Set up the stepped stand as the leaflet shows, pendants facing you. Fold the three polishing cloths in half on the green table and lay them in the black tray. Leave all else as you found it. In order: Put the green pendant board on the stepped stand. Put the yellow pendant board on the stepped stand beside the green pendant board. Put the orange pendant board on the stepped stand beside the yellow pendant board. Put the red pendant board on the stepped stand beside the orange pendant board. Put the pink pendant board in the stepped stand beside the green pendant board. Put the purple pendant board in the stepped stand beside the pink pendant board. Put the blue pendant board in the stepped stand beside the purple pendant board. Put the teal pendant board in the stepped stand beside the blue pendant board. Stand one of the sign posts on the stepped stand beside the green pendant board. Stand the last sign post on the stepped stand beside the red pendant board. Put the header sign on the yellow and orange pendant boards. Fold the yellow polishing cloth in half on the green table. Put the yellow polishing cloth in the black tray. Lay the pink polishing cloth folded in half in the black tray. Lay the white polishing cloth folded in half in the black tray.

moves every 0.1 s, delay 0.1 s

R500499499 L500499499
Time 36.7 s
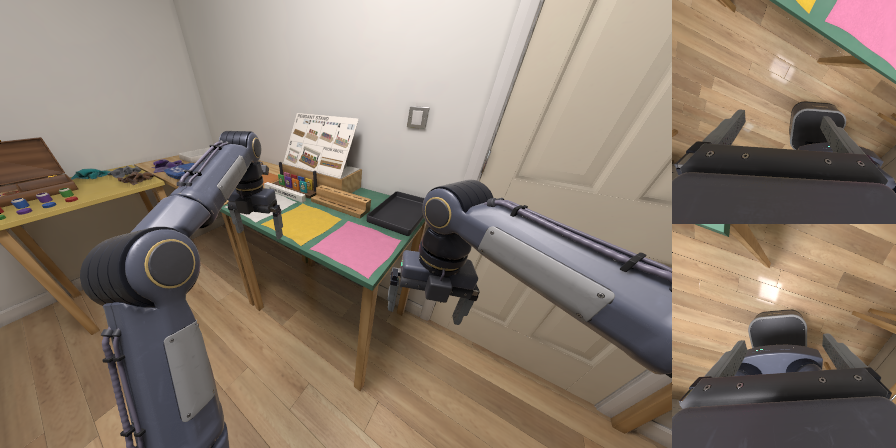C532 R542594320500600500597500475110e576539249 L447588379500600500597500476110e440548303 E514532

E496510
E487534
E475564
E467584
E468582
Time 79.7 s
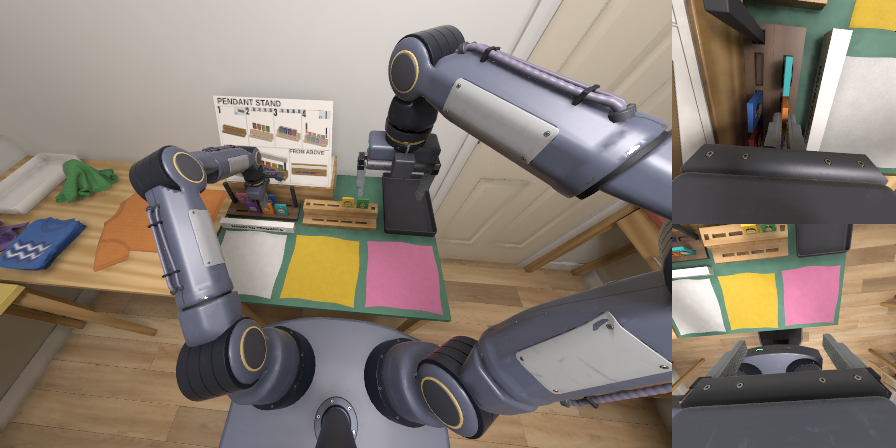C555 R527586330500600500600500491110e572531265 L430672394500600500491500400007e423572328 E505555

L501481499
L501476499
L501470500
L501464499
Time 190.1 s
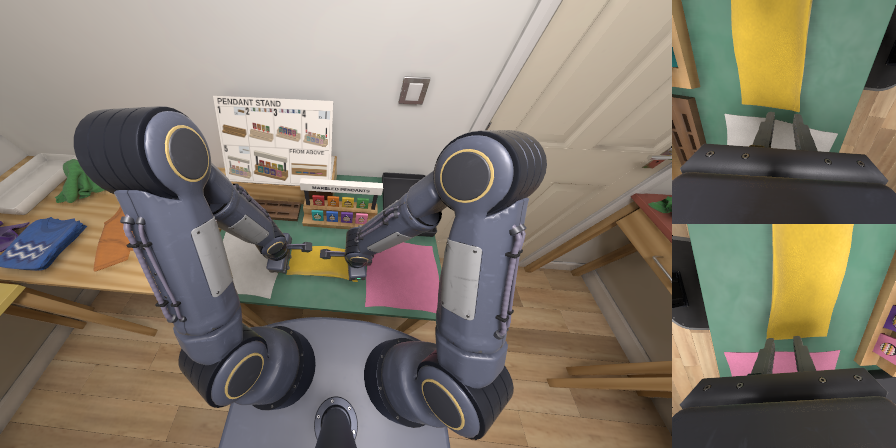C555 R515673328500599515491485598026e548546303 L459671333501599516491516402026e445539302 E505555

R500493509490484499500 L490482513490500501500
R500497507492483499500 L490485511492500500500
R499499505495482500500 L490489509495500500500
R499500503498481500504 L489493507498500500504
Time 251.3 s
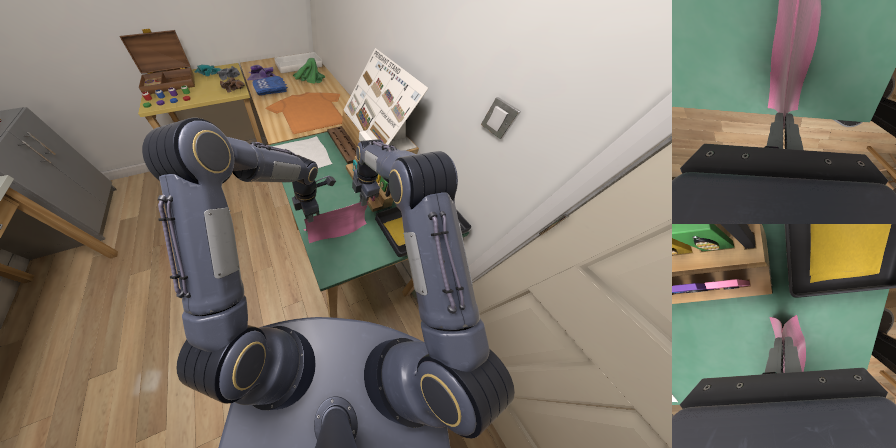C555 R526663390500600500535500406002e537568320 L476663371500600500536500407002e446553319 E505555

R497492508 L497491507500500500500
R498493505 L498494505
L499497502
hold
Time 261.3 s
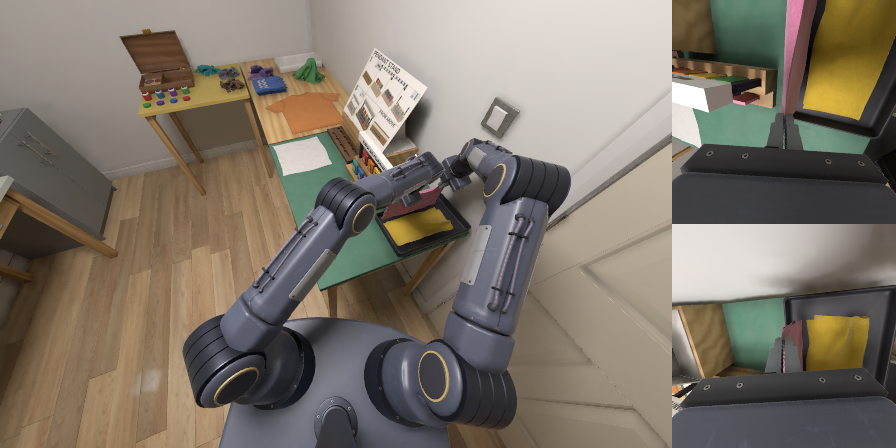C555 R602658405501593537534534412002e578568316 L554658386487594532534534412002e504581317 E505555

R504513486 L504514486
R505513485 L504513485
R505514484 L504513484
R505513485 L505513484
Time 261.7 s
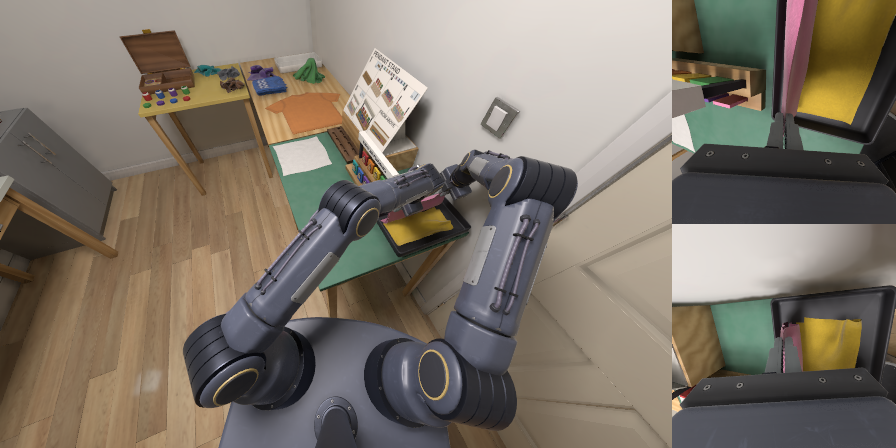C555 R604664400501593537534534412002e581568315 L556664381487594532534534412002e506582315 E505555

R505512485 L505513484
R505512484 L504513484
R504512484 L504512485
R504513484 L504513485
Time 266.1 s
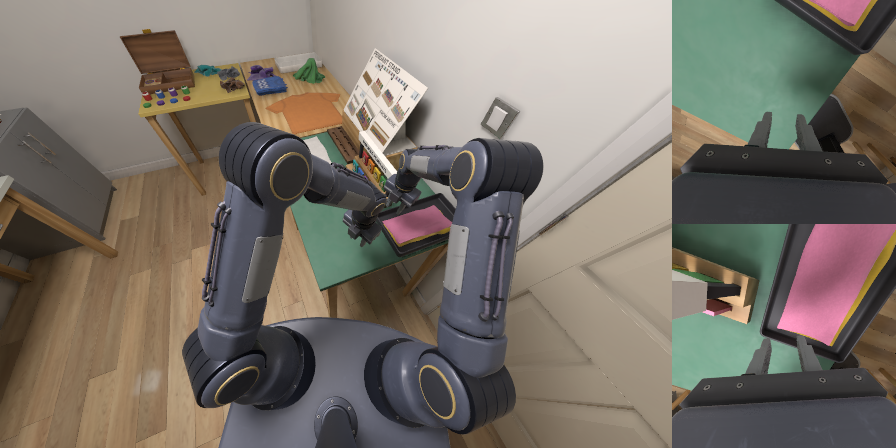C555 R551662382496600507572508431037e558557313 L516662347497600508573508432038e478548307 E505555

R448501508498489499504 L464501493497489498500
R448501509498489498500 L464501493497489498500
R450501508498489498500 L465501492498489498504
R455501507498490499500 L468501493498490499500
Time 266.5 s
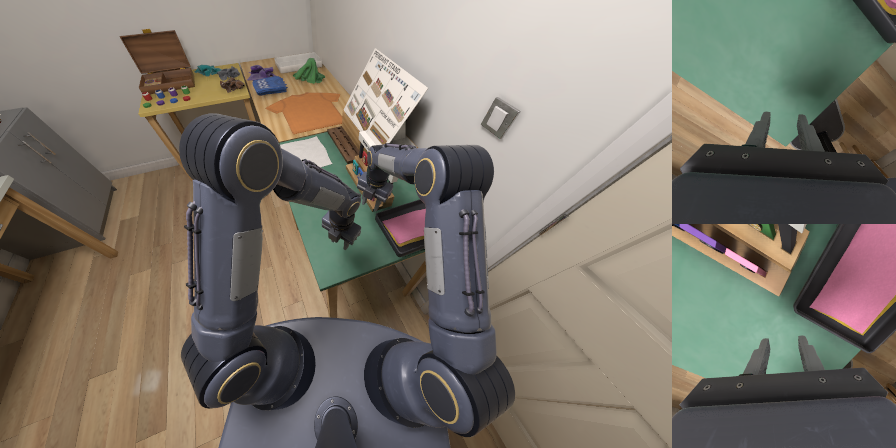C555 R530663386498600504582504444041e546562317 L502663344498600503583503444042e468544307 E505555

R460501506498491499503 L472501494498492499500
R467501506498493499500 L477501495498493499500
R473501504499494499500 L480501495498494499500
R480500502499496500500 L486500497499496500500
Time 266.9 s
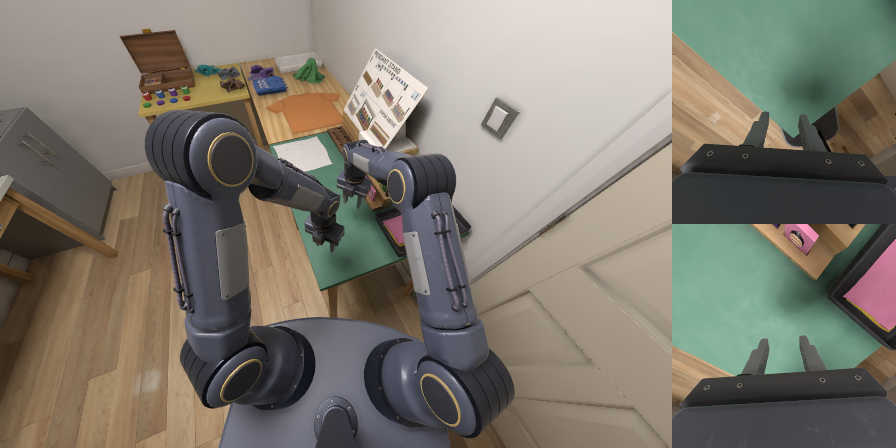C555 R514664389500600500589500454044e537569321 L491664342500600501589500454042e461542306 E505555

R487499501500497500500 L491500497500497500500
hold
R499499500 L499499499
hold
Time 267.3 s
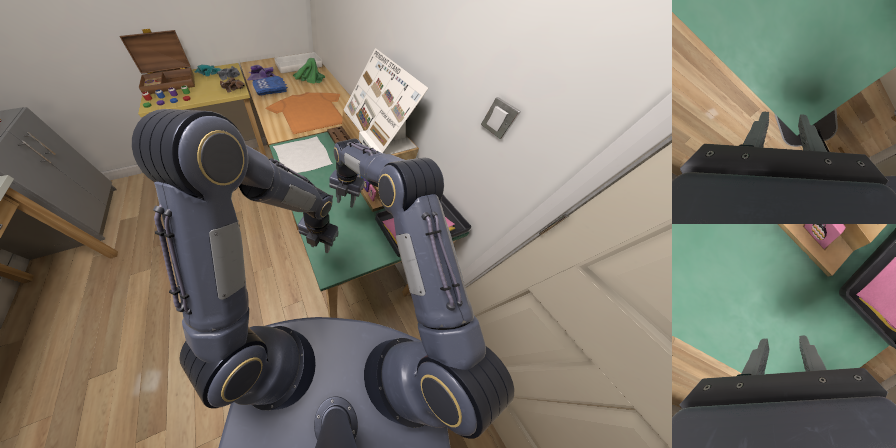C555 R509664389500600500590500457044e533572322 L487664342501600500590500457042e458542305 E505555

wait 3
R501499499 L501500499
L502500499
R502500499
hold
R501499499
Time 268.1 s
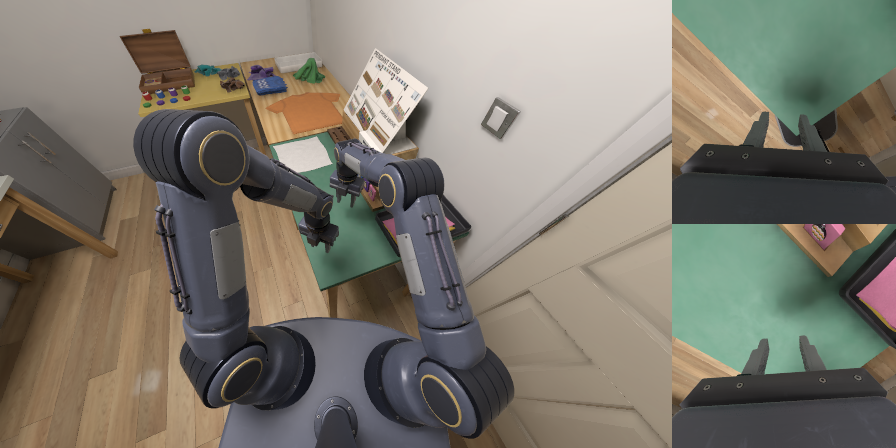C555 R510664390500600500590500457044e533572322 L487664342500600500590500457042e459542305 E505555

hold
B500502498
B501509493
B502518486
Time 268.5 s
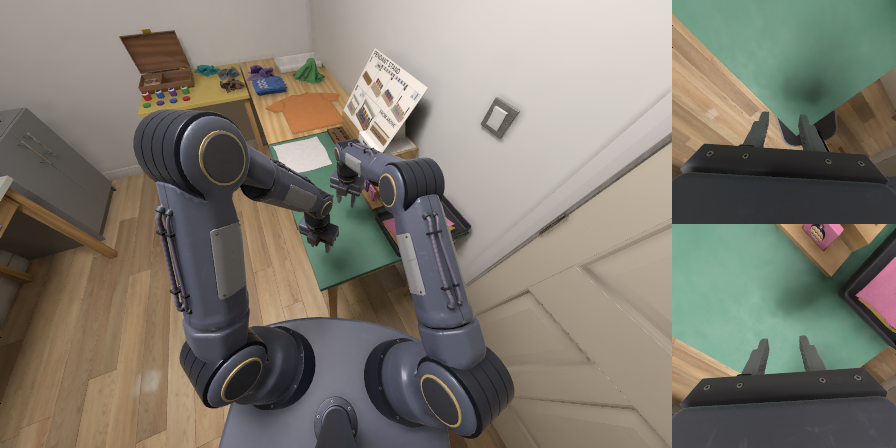C555 R510664390500600500590500457044e533572322 L487664342500600500590500457042e458542305 E505555

B504529479
B505538472
B506546465
B507553459
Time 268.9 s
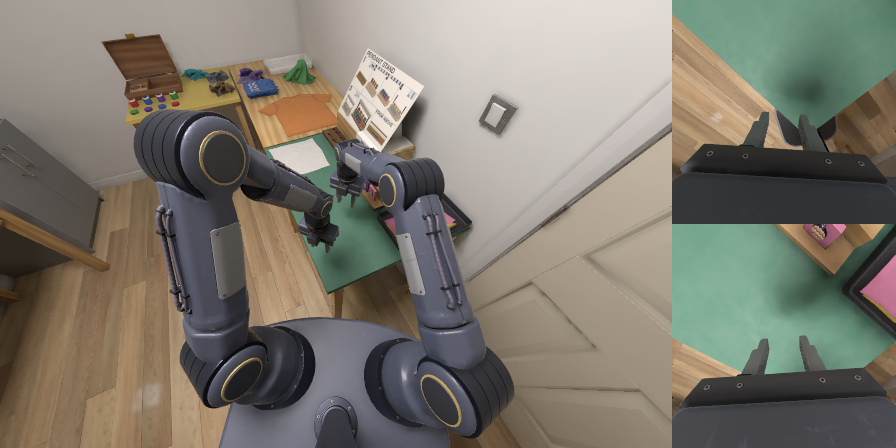C555 R510664390500600500590500457044e534572322 L487664342500600500590500457042e460542305 E505555

B509560454
B510564450
B510568447
B510571445
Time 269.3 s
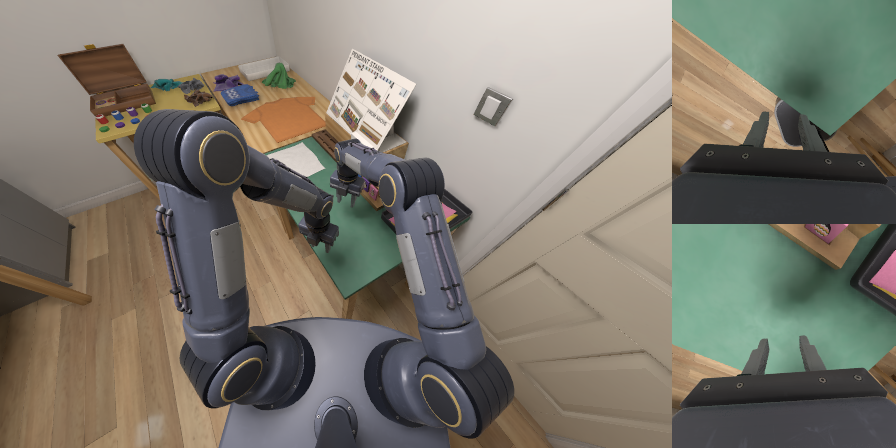C555 R510664390500600500590500457044e535572322 L487664342500600500590500457042e461542304 E505555

B511572445
B511571445
B511569447
B510565450
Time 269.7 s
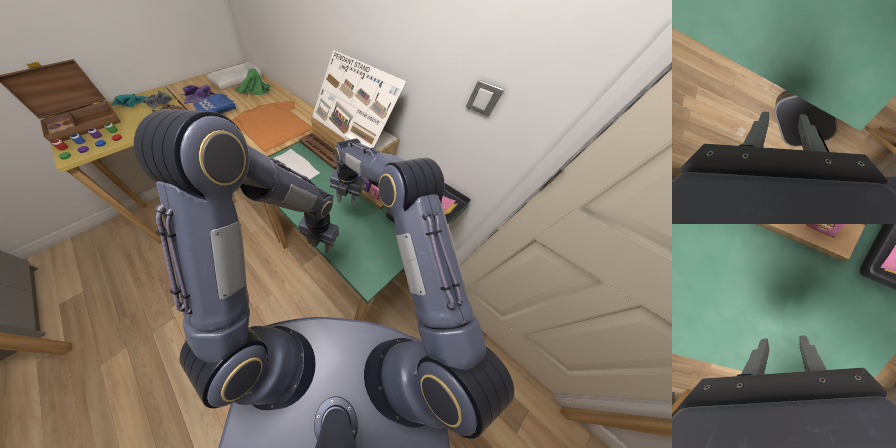C555 R510664390500600500590500457044e536572322 L488664342501600500590500457042e461542304 E505555

B509560453
B507553458
B506547464
B505539471
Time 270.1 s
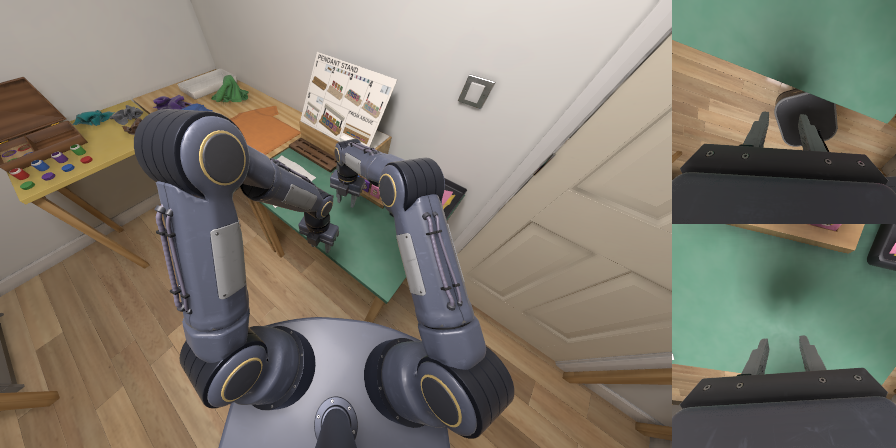C555 R510664390500600500590500457044e535572322 L488664342501600500590500457042e461542304 E505555

B504529478
B503519485
B501510492
B501505497
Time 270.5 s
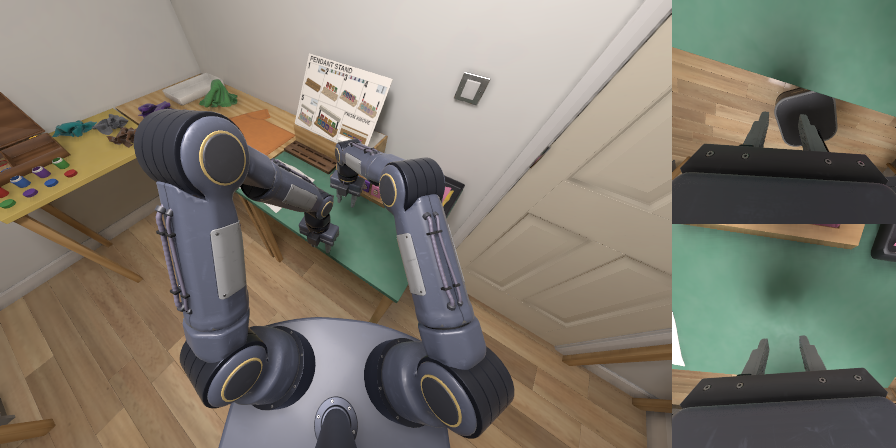C555 R510664389500600500590500457044e534572322 L488664342501600500590500457042e460542305 E505555

B504508498
B509516496
B514524494
L498500500 B518531492
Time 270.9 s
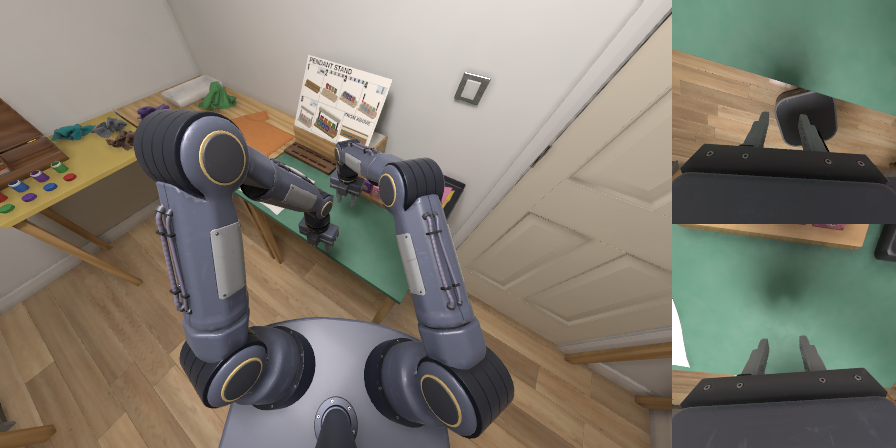C555 R510663390500600500590500457044e532572322 L487664342500600500590500457042e458542306 E505555

B522538489
B525544488
B528550486
B531554485
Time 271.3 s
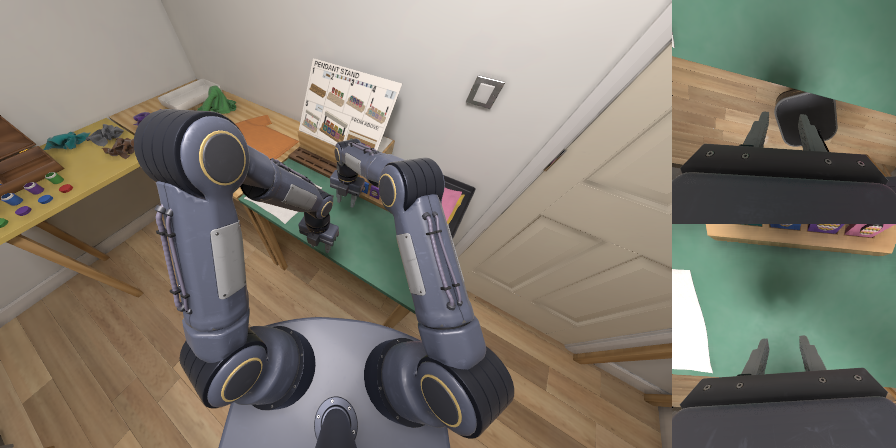C555 R510664390500600500590500457044e535572321 L487664342500600500590500457042e460542304 E505555

B533558484
B534559484
B536563483
B536563483
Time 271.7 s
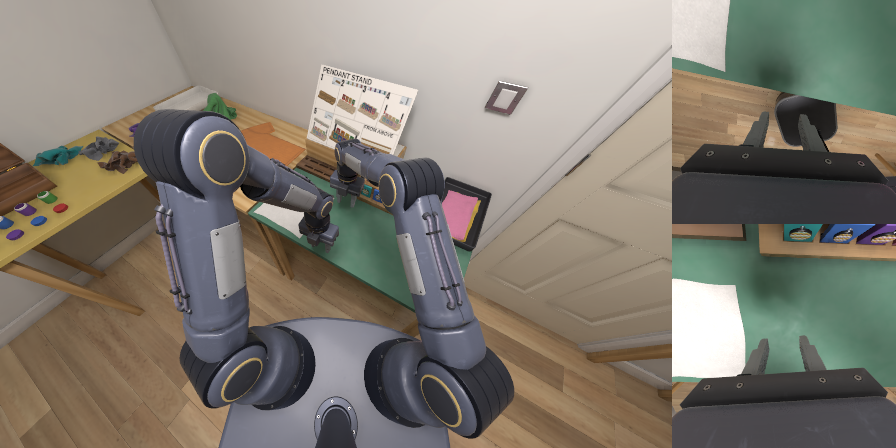C555 R510664390500600500590500457044e536572320 L488664342500600500590500457042e461542303 E505555

B537564483
B537563482
B535561483
B533557484
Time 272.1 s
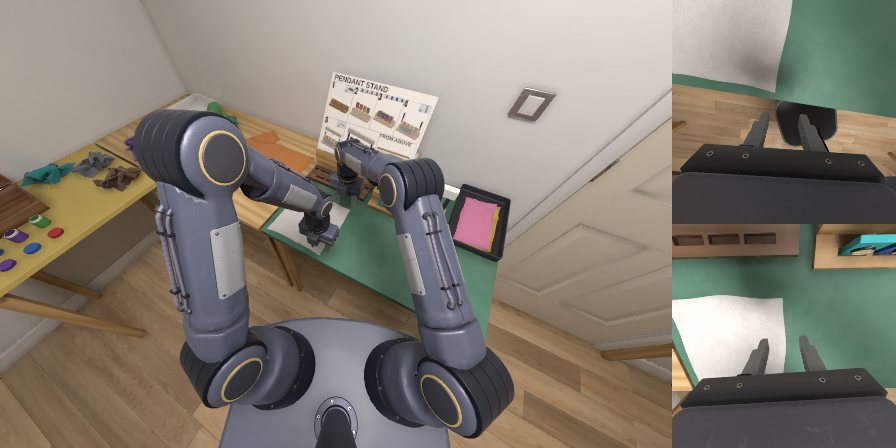C555 R510664389500600500590500457044e536572320 L488664342501600500590500457042e462542303 E505555

B531555485
B528549487
B525544488
B522539489
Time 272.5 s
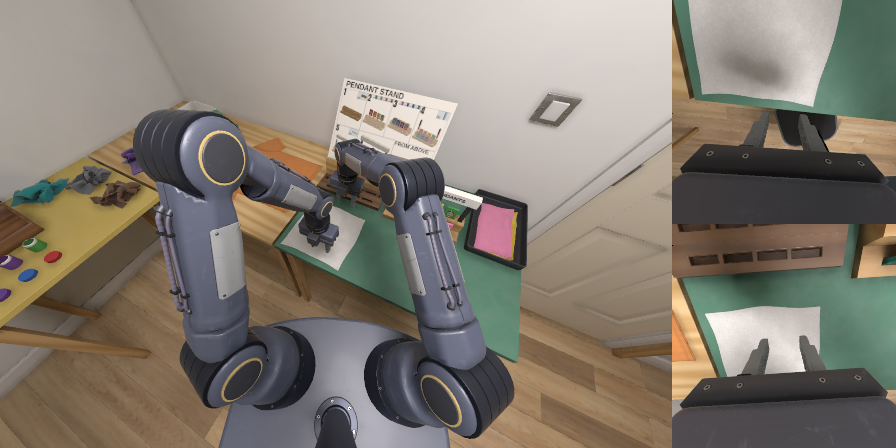C555 R510664389500600500590500457044e536572320 L488664342501600500590500457042e461542303 E505555

B517531492
B514524494
B510516495
B505509497
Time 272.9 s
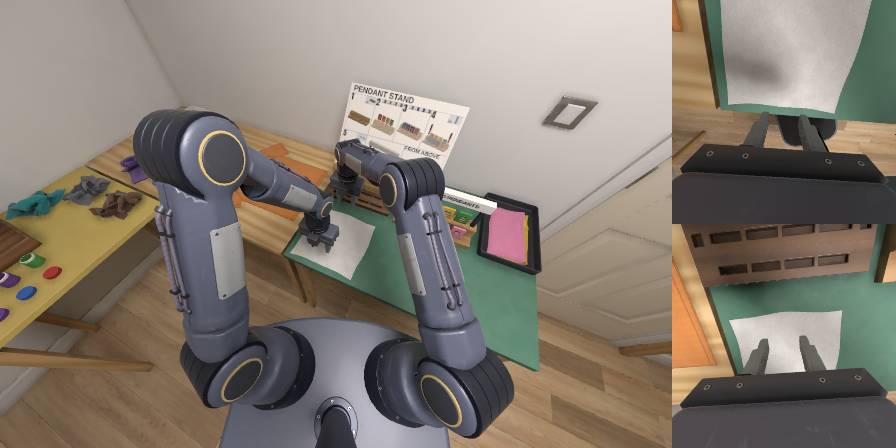C555 R510664389500600500590500457044e535572321 L488664342501600500590500457042e460542304 E505555

hold
hold
hold
hold
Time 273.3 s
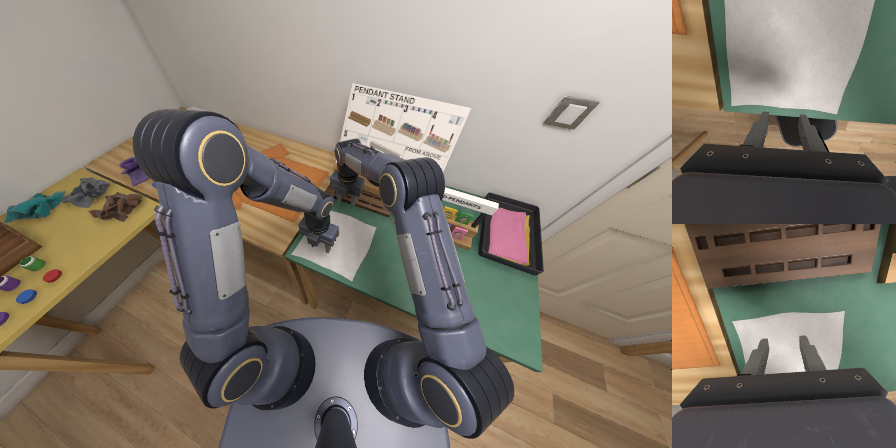C555 R510663390500600500590500457044e533572322 L488664342500600500590500457042e459542305 E505555

hold
hold
hold
R501503498 L501503499
R502508498 L501508498
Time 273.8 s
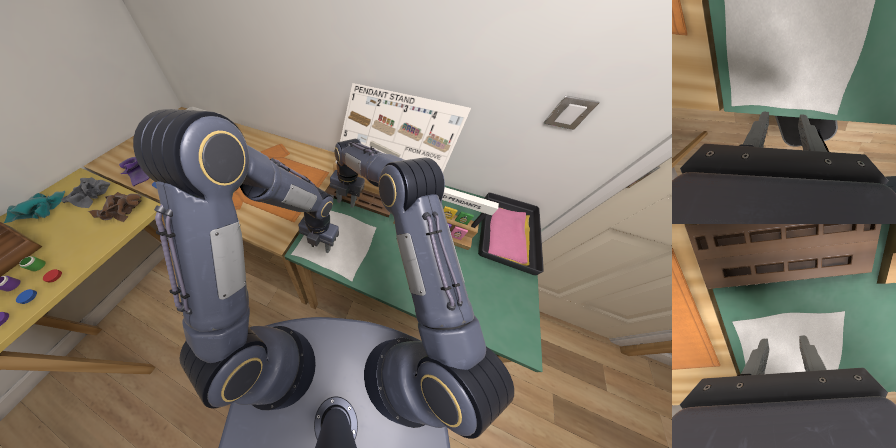C555 R510664390500600500590500457044e533572322 L488664342500600500590500457042e459542305 E505555

R503515497 L502515498
R503520497 L502520498
R504524496500499500500 L503524498
R504526496 L502525497
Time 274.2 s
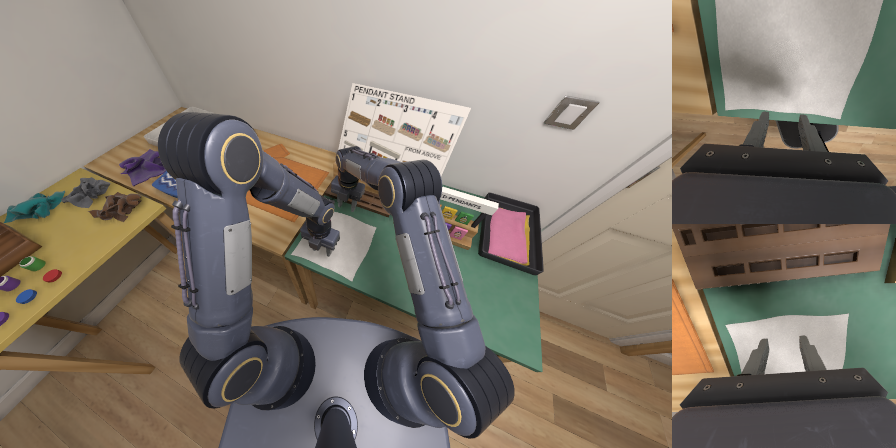C555 R511671389500600500590500457044e533574323 L488671341500600500590500457042e462545309 E505555

R502524497 L502523498500499501500
R501522498 L501522498
R501519498 L501520499500500500500
R501519499 L500519499
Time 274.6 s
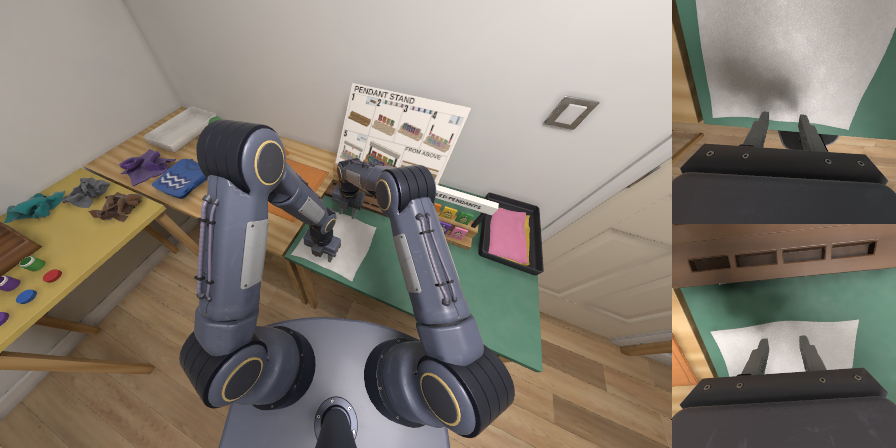C555 R512681388500600500591500458044e533579325 L489681341499600500591500458042e468551315 E505555

R500515499 L500515499
R500510499 L500510499
R500504499
L500501499
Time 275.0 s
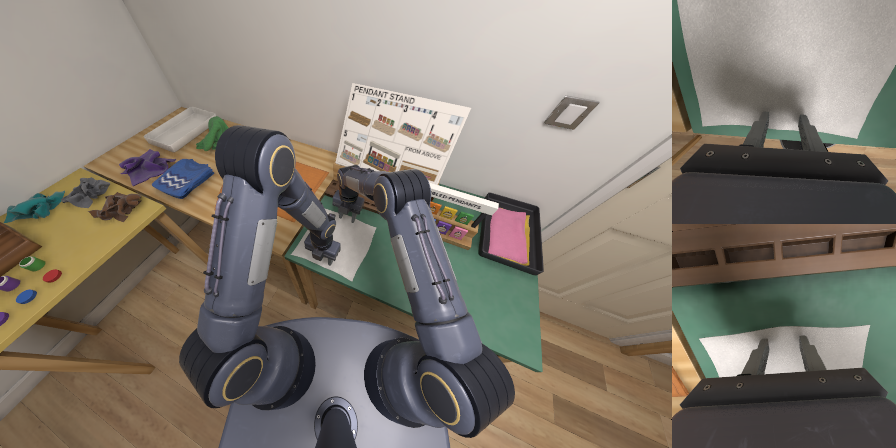C555 R512687388500600500591500458044e533583326 L489687341500600500591500458042e470555318 E505555

R500499499
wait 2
R500500499 L500500499
R500502499 L500501499
R500503499 L500502499
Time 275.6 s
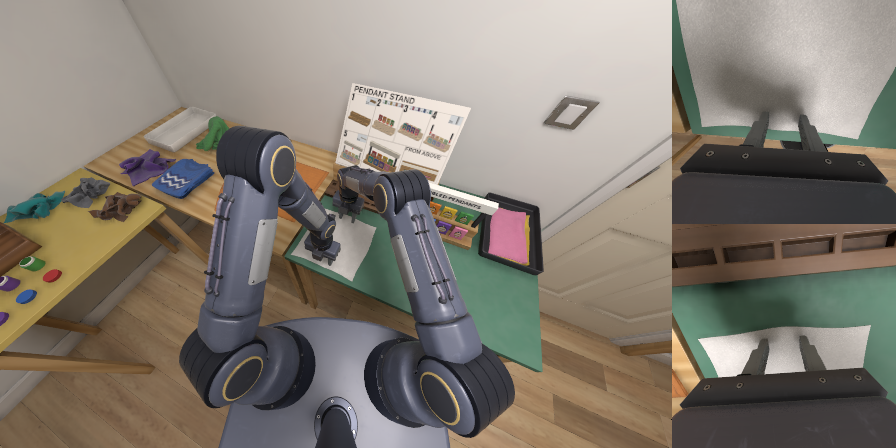C555 R512687388500600500591500458044e533583327 L489687341500600500591500458042e470556319 E505555

R500503499 L500502499
R500503499 L500502499
R500503499 L500502499
L500503499
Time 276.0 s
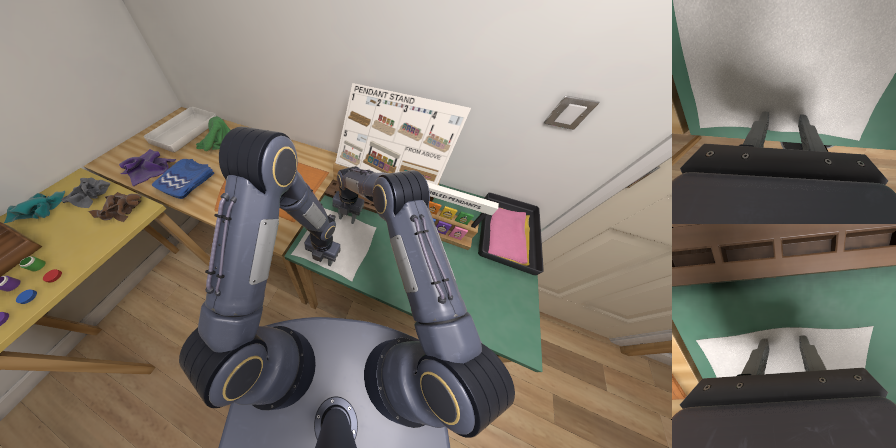C555 R512688388500600500591500458044e532584327 L489688341500600500591500458042e471556319 E505555

hold
L500502499
R500503499500500500492 L500502499500500500494
hold
L500501499
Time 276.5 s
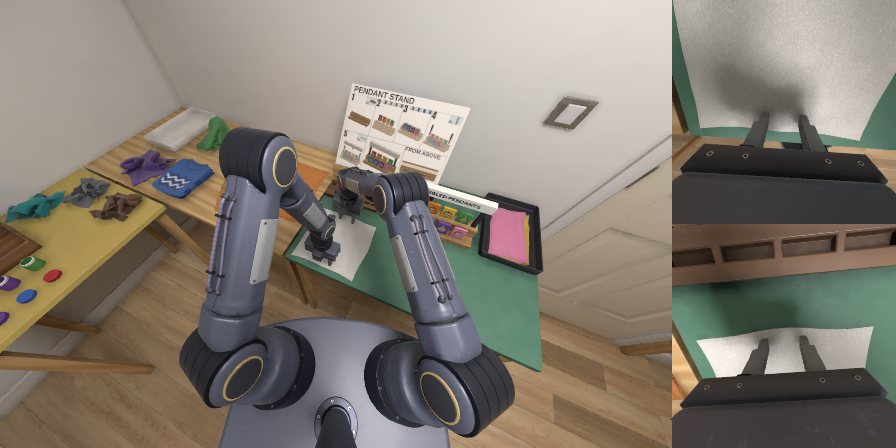C555 R512688388500600500591500458044e532584327 L489688341500600500591500458042e471556320 E505555

R501502499
R501502498500500500494 L500502499500500500493
hold
R501502498500500500493 L500501499500500500493
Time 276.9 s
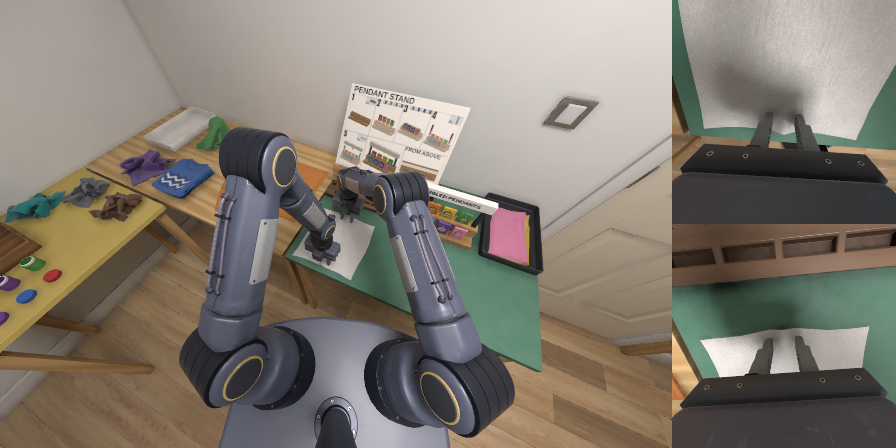C555 R512688388500600500591500458031e532584327 L489688341500600500591500458031e471556320 E505555

hold
R500503499500500500494 L500501499500500500494
L500502499
R500502499500500500490 L500502499500500500492
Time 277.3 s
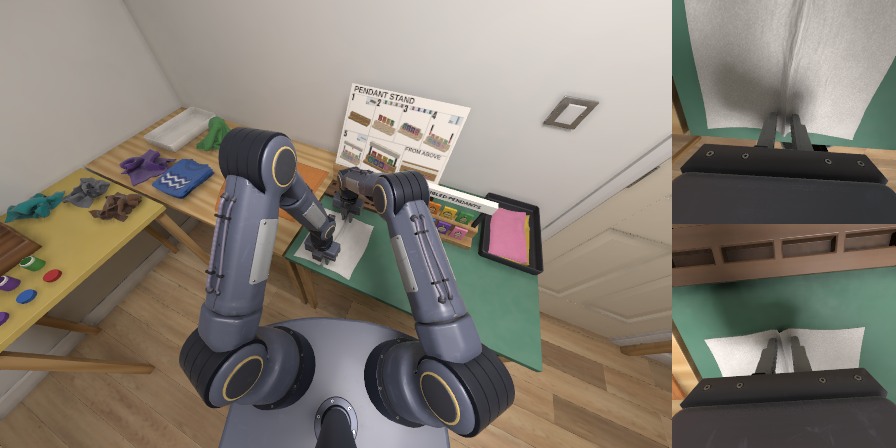C555 R512688388500600500591500458020e532584327 L489688341500600500591500458019e471556320 E505555

hold
R501502498499500500495 L500501499500500500494
R501503498499500500495 L500502499500500500494
hold
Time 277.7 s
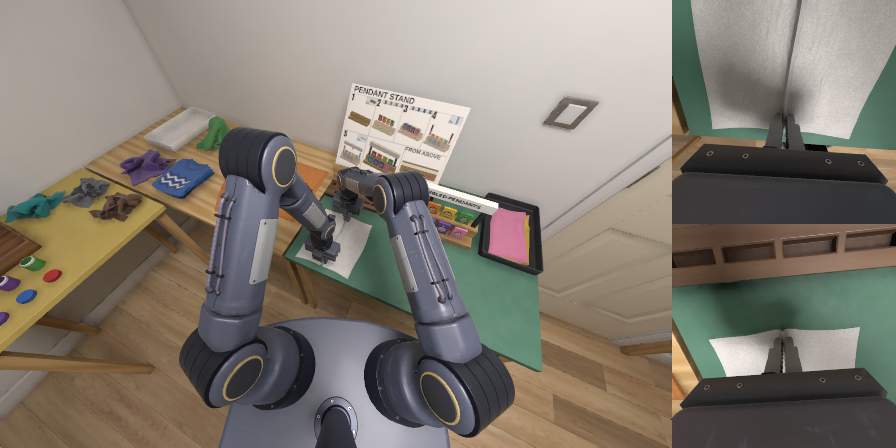C555 R512688388500600500591500458003e532584327 L489688341500600500591500458003e471556320 E505555

R501503498500500500500 L500501499
hold
L500502499
hold
R501502498
hold
R501503498
L500501499
hold
L500502499
hold
hold
hold
hold
hold
L500501499
hold
L500502499
hold
hold
hold
hold
hold
hold
hold
L500501499
hold
L500502499
hold
hold
hold
hold
hold
hold
hold
L500501499
hold
L500502499
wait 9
L500501499
hold
hold
L500501499500500500510
hold
hold
hold
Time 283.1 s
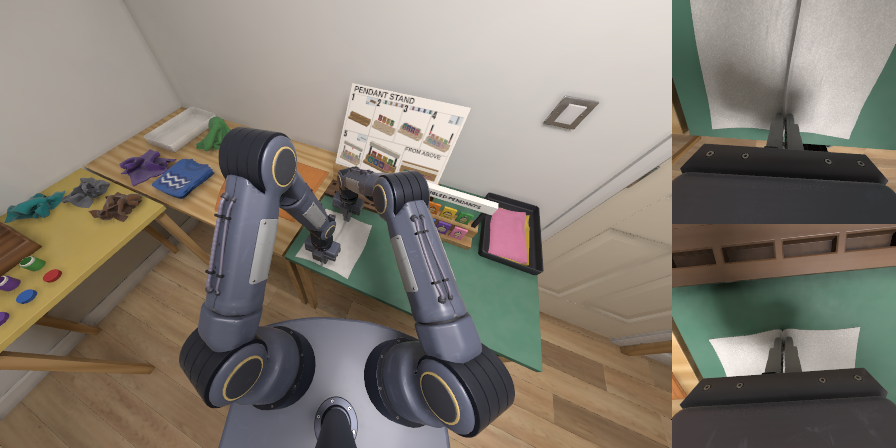C555 R512688388500600500591500458003e532584327 L489688341500600500591500458003e471556320 E505555

hold
hold
L500501499501500500494
L500501499501500500494
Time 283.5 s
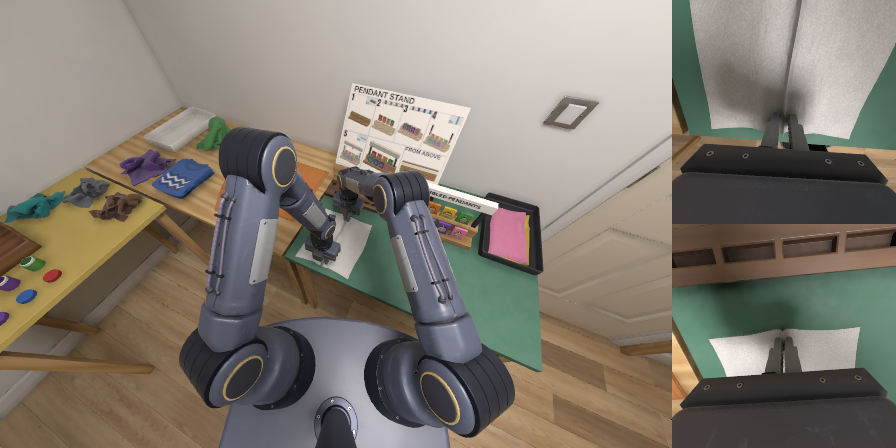C555 R512688388500600500591500458003e532584327 L489688341500600500591500458012e471556320 E505555

L500501499500500500494
hold
hold
L500501499500500500495
